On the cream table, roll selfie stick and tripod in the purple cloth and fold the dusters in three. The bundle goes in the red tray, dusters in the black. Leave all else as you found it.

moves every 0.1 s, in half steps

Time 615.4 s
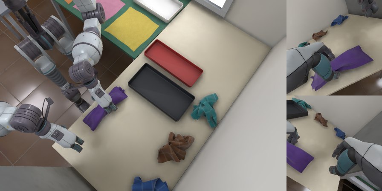C570 R415733282500600500582500443039t521528653i530588655m506588655e279698304 L444756330500600500424500565043t522473653i530410654m505409655e424730459

L481500517
L481500517
L480500516e495500517
L478500516
L478502516
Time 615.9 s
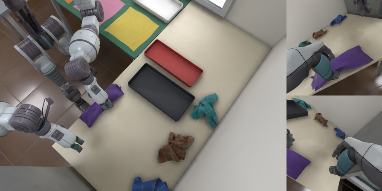C570 R415733282500600500582500443039t521528653i530588655m506588655e279698304 L439756334500600500424500565043t522473653i530410654m505409655e422730463

L484502514
L489500510
L494500506
hold
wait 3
L496500501
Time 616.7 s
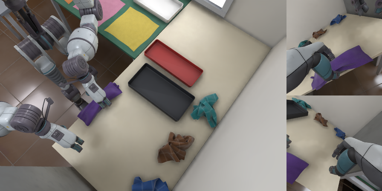C570 R415733282500600500582500443039t521528653i530588655m506588655e279698304 L437756336500600500424500565043t522473653i530410654m505409655e420730466

L493500505
L492500507
L492500507
hold
hold
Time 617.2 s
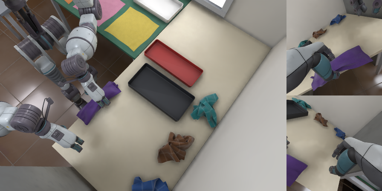C570 R415733282500600500582500443039t521528653i530588655m506588655e279698304 L435756337500600500424500565043t522473653i530410654m505409655e419730467

hold
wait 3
L499500503
L497500503
L497500503
L497500503
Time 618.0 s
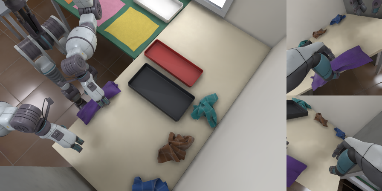C570 R415733282500600500582500443039t521528653i530588655m506588655e279698304 L435756338500600500424500565043t522473653i530410654m505409655e419729467

L497500503t500493499i500504500m500504499
L495500504t500499500i500501501m500501500
Lt500505500i500495501m500495500
L497500503499500498500t499509500i500492500m501492500
L497504503496500495500t499509500i500492500m501492500
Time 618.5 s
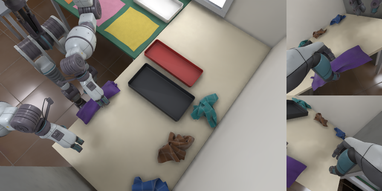C570 R415733282500600500582500443039t521528653i530588655m506588655e279698304 L434756339501600500424501565056t521480653i530404655m506403655e418729468

L497506503493500492500t500501500i500501500m500501500
L497506503493500492500t501500500i500501500m500501500
L497506503492500490500t500501500i500499500m500499500
L498506501492500490500
L496508501493500492500t500502500
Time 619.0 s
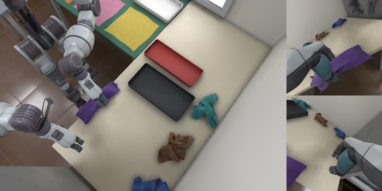C570 R415733282500600500582500443039t521528653i530588655m506588655e279698304 L434757339508599493424511565060t521482653i530402655m506402655e417729473

L498504501494500496500
hold
hold
hold
hold
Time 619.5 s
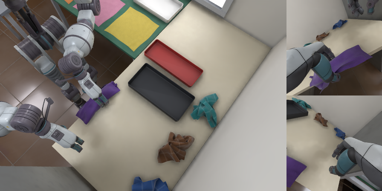C570 R415733282500600500582500443039t521528653i530588655m506588655e279698304 L434758339510599491425513564061t521483653i530402655m506401655e417728475

hold
Lt500498500i500502500m500502500
L502500499t500495500i500506500m500505500
L503500497t500491500i500509500m500508500e509500497
L503500497t500489500i500510500m500510500
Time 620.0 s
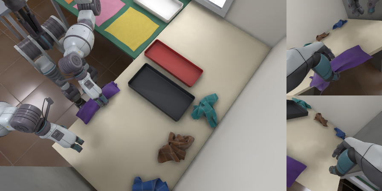C570 R415733282500600500582500443039t521528653i530588655m506588655e279698304 L434758338510599491425513564048t521476653i530409655m506407655e417728474

L503500497t500489500i500510500m500511500
Lt500501500i500507500m500506500
L504502499t500495499i500506499m500503499
L504502499t501487498i500509498m500505498
Lt501481497i500512497m500506498
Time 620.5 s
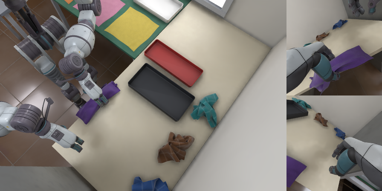C570 R415733282500600500582500443039t521528653i530588655m506588655e279698304 L435758338509599491425513564046t521479654i530412655m506412655e418728474

Lt501480497
Li500512497
hold
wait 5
L500500500
L500498500
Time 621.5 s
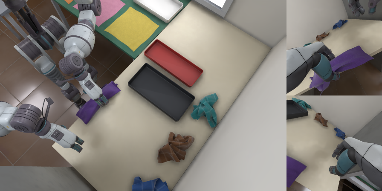C570 R415733282500600500582500443039t521528653i530588655m506588655e279698304 L435758338510599491425513564046t521479654i530413655m506412655e418728474

L500496500
L500494500
L500494500
L500492500
L500492500
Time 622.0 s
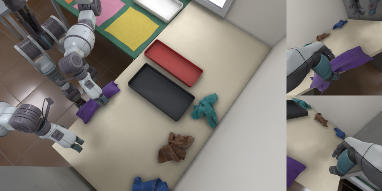C570 R415733282500600500582500443039t521528653i530588655m506588655e279698304 L435756338510599491425513564046t521479654i530413655m506412655e418728474

L500492500
L500492500
L499492498
L501492497
L503492497
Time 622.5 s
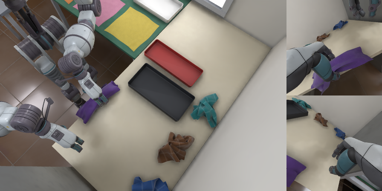C570 R415733282500600500582500443039t521528653i530588655m506588655e279698304 L435755338510599491425513564046t521479654i530413655m506412655e418729473

L505492496
L505492496
L505492496
L505490496
L505490496
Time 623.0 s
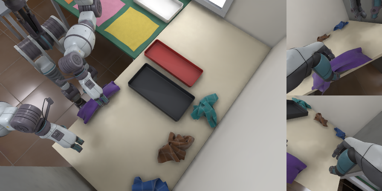C570 R415733282500600500582500443039t521528653i530588655m506588655e279698304 L436753337510599491425513564046t521479654i530413655m506412655e419729471

L505492496
L505492496
L506492494
L508492493
L510492492
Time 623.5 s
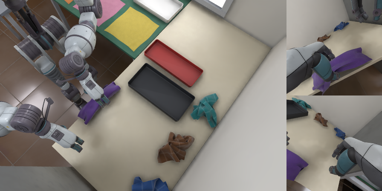C570 R415733282500600500582500443039t521528653i530588655m506588655e279698304 L438751335510599491425513564046t521479654i530413655m506412655e420729470

L510492492
L509490490
L510492492
L510492492
L510492492
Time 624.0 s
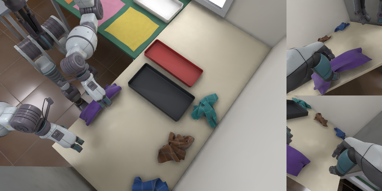C570 R415733282500600500582500443039t521528653i530588655m506588655e279698304 L441749333510599491425513564046t521479654i530413655m506412655e421729467

L508492493e513500489
L507494495
L505496496
hold
hold
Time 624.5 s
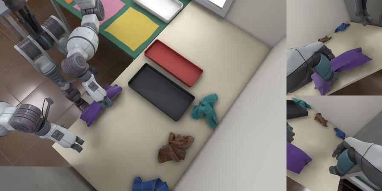C570 R415733282500600500582500443039t521528653i530588655m506588655e279698304 L442748332510599491425513564046t521479654i530413655m506412655e423729465

hold
L500498500
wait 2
L503496501499500498500
L506494500499500496500
L513490495496500495500
L518488491494500496500
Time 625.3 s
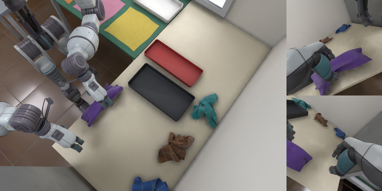C570 R415733282500600500582500443039t521528653i530588655m506588655e279698304 L443747332512599490425515564046t521479654i530413655m506412655e423729465

L523484492494500494500
L525482491492500490500
L526480491492498490500
L528480490492498490500
L528478490492500490500
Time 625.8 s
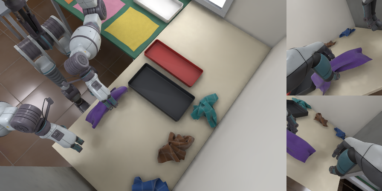C570 R415733282500600500582500443039t521528653i530588655m506588655e279698304 L451742329520597484426526562046t521479654i530413655m506412655e426729465

L528480490492500490500
L528480490490500491500e520494503
L528480490490498491500e518494504
L528480490492498490500
L525482491492500490500
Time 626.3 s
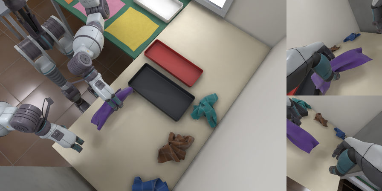C570 R415733282500600500582500443039t521528653i530588655m506588655e279698304 L458737326528593477428536560046t521479654i530413655m506412655e430728466

L525482491492500488500
L527482493490500489500
L527486493487500488500
L527490497486500486500
L525492498486500484500
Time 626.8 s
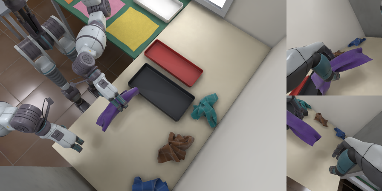C570 R415733282500600500582500443039t521528653i530588655m506588655e279698304 L465734324538587468433549556046t521479654i530413655m506412655e432727468

L525490498485500482500e507496519
L525492498485500482500e507496519
L525494498485500482500e504496518
L525492498484500480500e502496516
L525494498483500481500e499496515
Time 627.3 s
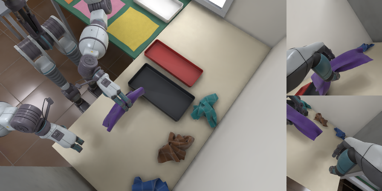C570 R415733282500600500582500443039t521528653i530588655m506588655e279698304 L472731322551575458443566548046t521479654i530413655m506412655e433726473

L525494498483500483500e500496513
L527494497485500482500
L525494498485500482500
L525496498485500482500
L523494498486500484500
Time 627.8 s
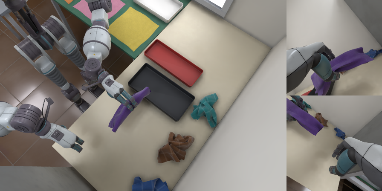C570 R415733282500600500582500443039t521528653i530588655m506588655e279698304 L479729321561560449454580539046t521479654i530413655m506412655e433725475

L520496497488500485500
L515498499492500490500
L510498499494500494500
hold
hold
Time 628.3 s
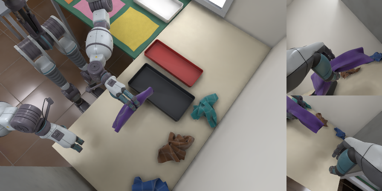C570 R415733282500600500582500443039t521528653i530588655m506588655e279698304 L482729321565553445459585534046t521479654i530413655m506412655e434725475

hold
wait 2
L503490501496500495500
L505482502492500490500
L510472503488500485500
L513466502485500482500
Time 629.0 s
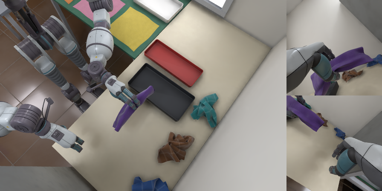C570 R415733282500600500582500443039t521528653i530588655m506588655e279698304 L483725321568547443464588530046t521479654i530413655m506412655e435724476

L516460503482500479500
L516462503482500479500
L516462503482500479500
L518462502482498479500
L518462502482500479500
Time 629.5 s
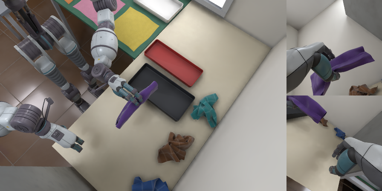C570 R415733282500600500582500443039t521528653i530588655m506588655e279698304 L488715322575524438481597515046t521479654i530413655m506412655e442723475

L514462504482500479500
L515462505481500477500
L513464506481498477500
L515462505481500475500
L512462504479500476500
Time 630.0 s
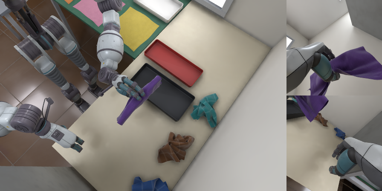C570 R415733282500600500582500443039t521528653i530588655m506588655e279698304 L491704323577499436501600499046t521479654i530413655m506412655e450720472

L514462504479500476500
L512464504481500477500
L512468504484500480500
L508478504488500485500
L504488501
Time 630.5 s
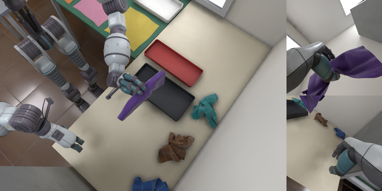C570 R415733282500600500582500443039t521528653i530588655m506588655e280698304 L494695324574475438519597484046t520479654i530413655m506412655e457718467

hold
L500498500
hold
hold
hold
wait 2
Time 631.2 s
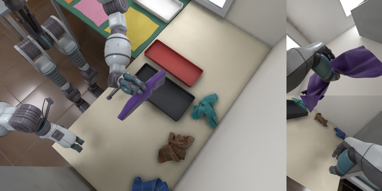C570 R415733282500600500582500443039t521528653i530588655m506588655e279698304 L494694324574474438520597484046t520479654i530413655m506412655e457718466

L501500502501498502500
L502504506502498506500
L503508509506498511500
L505512515512496515500
L507514519513494519500
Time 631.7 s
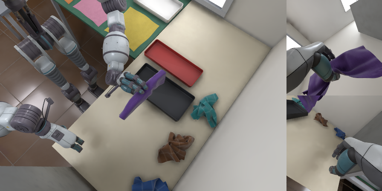C570 R415733282500600500582500443039t521528653i530588655m506588655e279698304 L495697326577484439512599490046t520479654i530413655m506412655e455718470

L510516522514494521500
L511520524516494522500
L511520524517494524500
L508518523517494524500
L508518523514494523500m500506498
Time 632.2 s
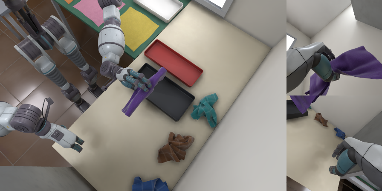C570 R415733282500600500582500443039t521528653i530588655m506588655e279698304 L498703332581508442493600503046t520479654i530413655m506412655e448719478

L510518522514494523500
L512520521516494522500
L512518521517494524500
L512518523517494524500
L510518522514494523500
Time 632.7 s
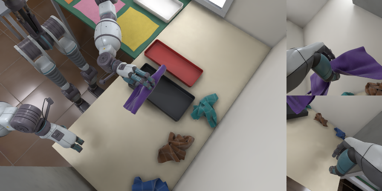C570 R415733282500600500582500443039t521528653i530588655m506588655e279698304 L501708337580530449474595515046t520479654i530413655m506412655e442720485

L510518522514494523500e488500515
L512518521514492523500
L514514523512490523500
L517512524510488522500
L518512528508484523500
